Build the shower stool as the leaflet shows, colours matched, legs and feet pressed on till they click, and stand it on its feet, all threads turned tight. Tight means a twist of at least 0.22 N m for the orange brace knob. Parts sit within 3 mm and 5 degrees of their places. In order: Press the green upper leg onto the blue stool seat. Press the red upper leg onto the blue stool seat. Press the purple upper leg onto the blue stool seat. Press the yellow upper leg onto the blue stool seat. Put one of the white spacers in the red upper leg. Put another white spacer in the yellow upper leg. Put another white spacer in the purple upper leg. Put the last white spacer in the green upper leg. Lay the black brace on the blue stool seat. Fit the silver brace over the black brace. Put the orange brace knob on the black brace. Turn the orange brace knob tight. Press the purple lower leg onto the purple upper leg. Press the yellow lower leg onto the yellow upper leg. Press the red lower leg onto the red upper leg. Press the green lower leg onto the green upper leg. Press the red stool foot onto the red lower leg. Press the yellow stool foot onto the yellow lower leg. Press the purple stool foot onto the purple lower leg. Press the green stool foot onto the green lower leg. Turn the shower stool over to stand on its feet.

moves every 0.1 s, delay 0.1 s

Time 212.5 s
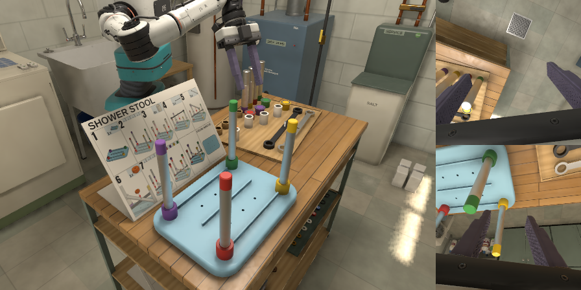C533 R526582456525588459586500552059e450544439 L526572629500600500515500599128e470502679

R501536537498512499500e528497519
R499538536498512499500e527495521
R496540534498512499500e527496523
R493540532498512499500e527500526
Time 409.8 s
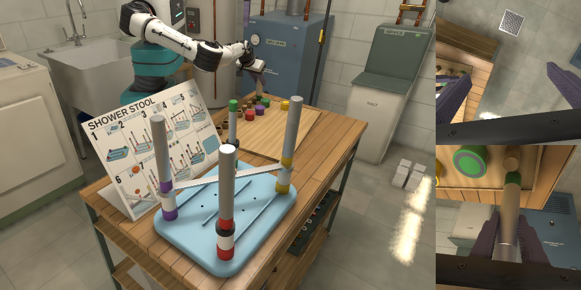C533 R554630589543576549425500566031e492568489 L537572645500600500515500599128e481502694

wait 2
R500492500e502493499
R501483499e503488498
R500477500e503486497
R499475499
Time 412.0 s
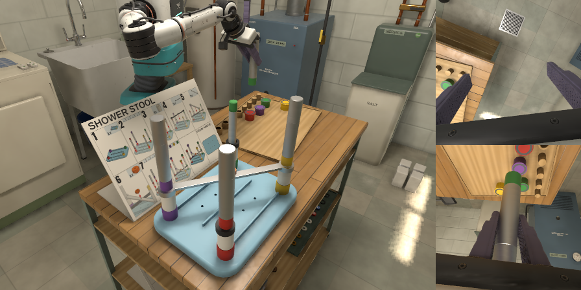C533 R537583526547575546429500571031e450545448 L538572645500600500515500599128e481502694

R491469456500502500500
R491470456500502501500
R490471455500502500500
R489474454500502500500
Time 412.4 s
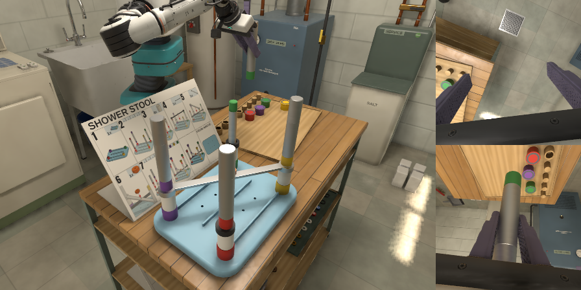C533 R532570507548575545431500573031e437543446 L538572645500600500515500599128e481502694

R489478452500503500500
R488481451
R487486450500502500500
R487490450500502500500
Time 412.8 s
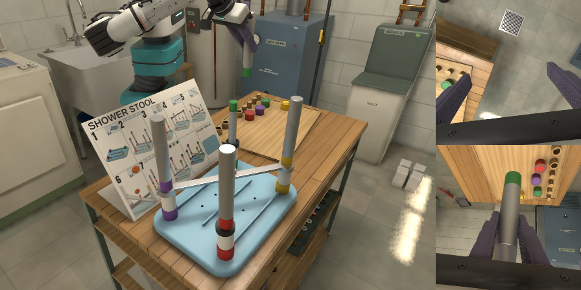C533 R527560486550575544434500575031e427542445 L538572645500600500515500599128e481502694

R486493449499502501500
R485495449499503501500
R485498449
R486500450500502500500
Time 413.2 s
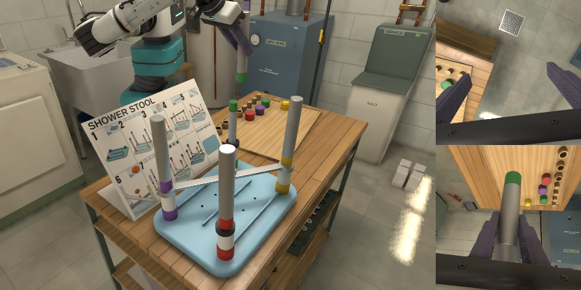C533 R520558464551575542436500577031e421542445 L538572645500600500515500599128e481502694

R487502453500502500500
R488504460
R492505474
R496506486
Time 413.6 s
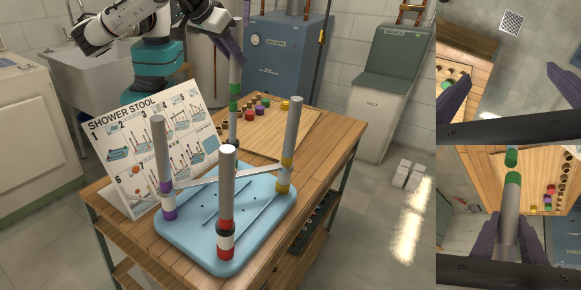C533 R514559445552575542438500578031e419542445 L537571645500600500515500599128e481502694

R499504494
hold
hold
hold
hold
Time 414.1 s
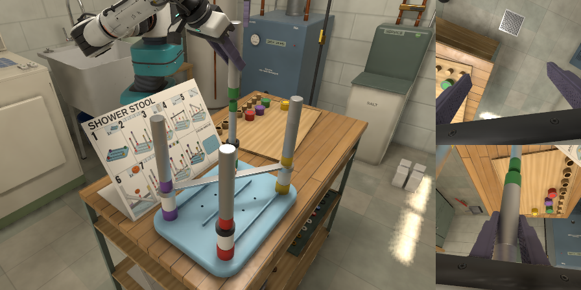C533 R514560442551575541438500578031e419542445 L538572645500600500515500599128e481502694

hold
R500500501
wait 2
R500499500
hold
R500500500
R500503500
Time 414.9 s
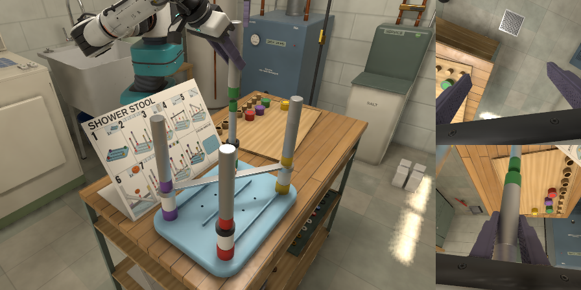C533 R514560443551575541438500578031e419542445 L538572645500600500515500599128e481502694

R500506501
R500506500
R500507500
R500508500
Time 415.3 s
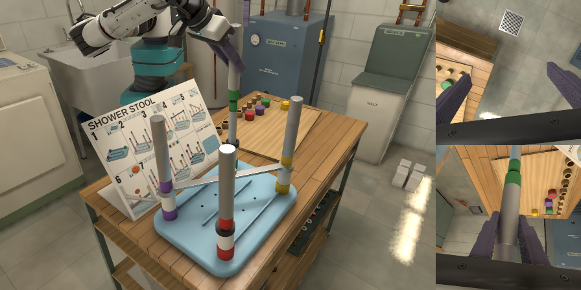C533 R514562443551575541438500578031e418542445 L538572645500600500515500599128e481502694

R500509500
R500511500
R500515500
R500520500
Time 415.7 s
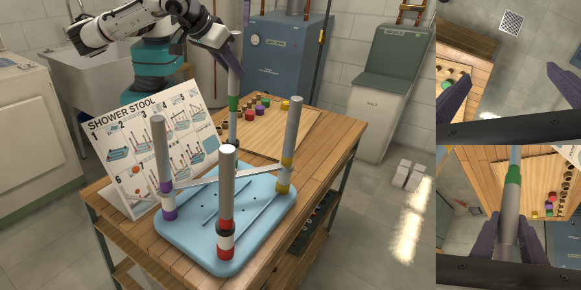C533 R514567443551575541438500578031e416542445 L538572645500600500515500599128e481502694

R500525500
R500531500
R500536500
R500539500
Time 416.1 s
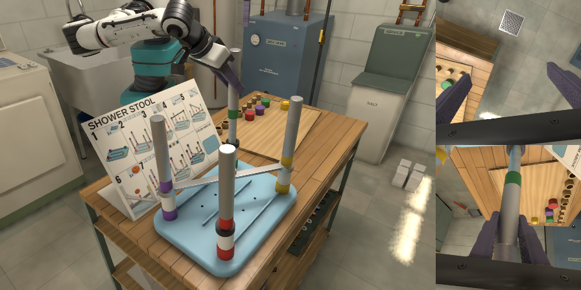C533 R514579443551575541438500578031e413542446 L537572645500600500515500599128e481502694

R499537500
R499529499
R500521499
R500516500
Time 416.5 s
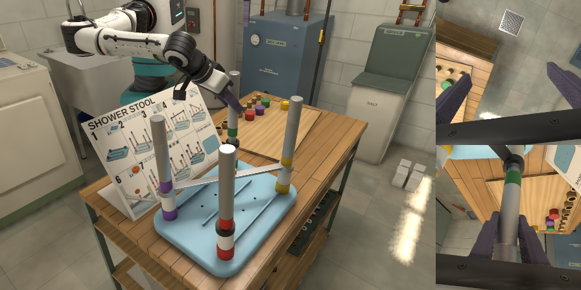C533 R514594443551575541438500578031e411542446 L538572645500600500515500599128e481502694

R500513500
R500508500
R500503500
R500506500
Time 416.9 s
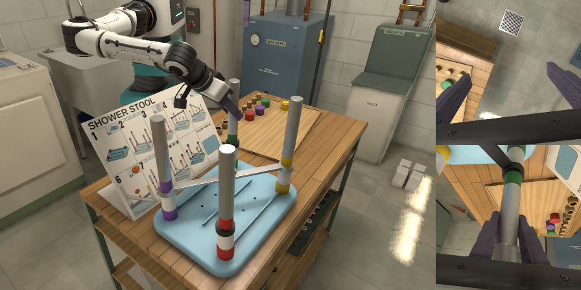C533 R514598443552575541438500578031e411542446 L537571645500600500515500599128e481502694

R500512500
R500516500
R500519500
R500519499499500501500
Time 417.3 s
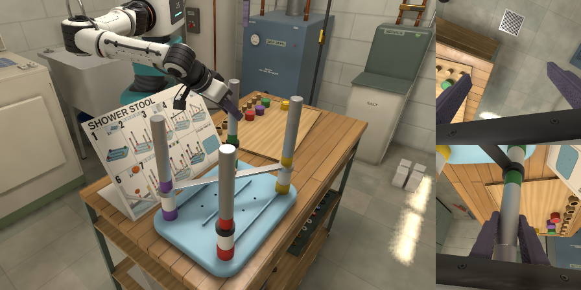C533 R514599443553574541438501578031e411542446 L537571645500600500515500599128e481502694

R499517499
R499510499
R500503499
R500499499
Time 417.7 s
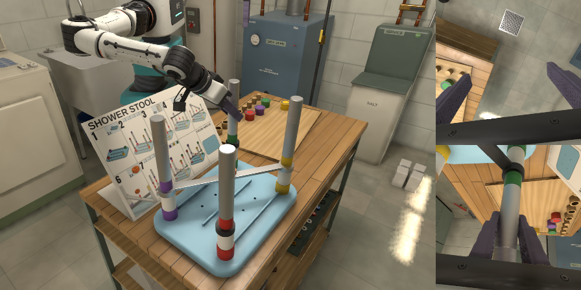C533 R514599443553574541438500579031e411542446 L537572645500600500514500599128e481502694

R500496499
hold
hold
R500499500500500500500
hold
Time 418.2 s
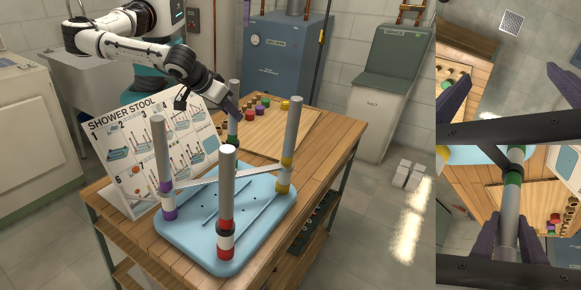C533 R514599443552575541438500578031e411542446 L538571645500600500515500599128e481502694

hold
hold
R500500500
hold
hold
hold
R500500500500500500514
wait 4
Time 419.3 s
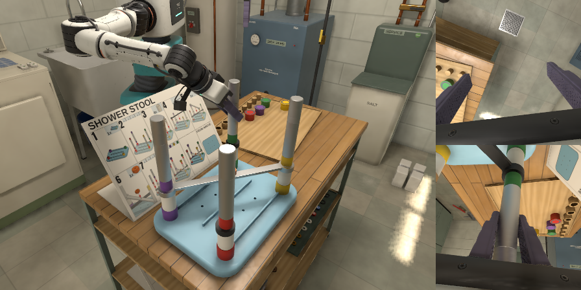C533 R514599443552575541438500578031e411542446 L537572645500600500515500599128e481502694

hold
hold
R498496499
R494490496
R491484492
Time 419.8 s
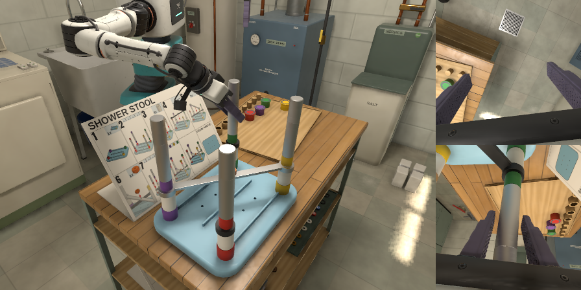C533 R514599443552575541438500578045e411542446 L538572645500600500515500599128e481502694

R488481490
R489484491
R492489494
R496494497
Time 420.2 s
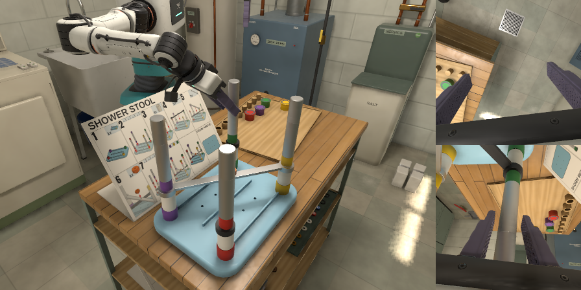C533 R509591439552575541438500578045e408541447 L537572645500600500515500599128e481502694

hold
hold
R500500500
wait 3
Re501507500 Le500500500
